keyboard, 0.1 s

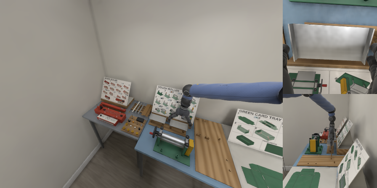R 351 719 583, 0 100 -1, -91 0 41, 152, tips 0 -98 173, 15 96 175, -15 96 175. Base. Camera 829, 0 56 83, 100 0 0

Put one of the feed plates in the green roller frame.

-
